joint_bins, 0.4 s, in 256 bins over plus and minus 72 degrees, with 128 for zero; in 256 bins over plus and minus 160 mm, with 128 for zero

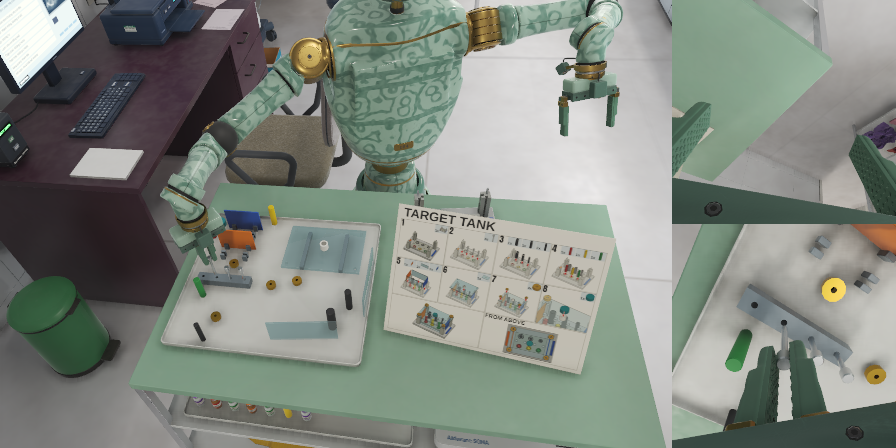R joints 50 61 -16 70 110 -136 16, 473 -586 102, 2 1 -100, -41 91 0, 11. L joints 135 85 -110 127 119 -102 74, 428 378 231, 38 0 -92, 0 100 0, 110. Torso joints 307. Base. Camera 1342 -380 1056, -68 9 -73, 21 97 -8

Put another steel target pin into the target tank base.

155 138 102 134 158 112 151 0 128 128 128 128 128 128 128 255 127 128 128 128
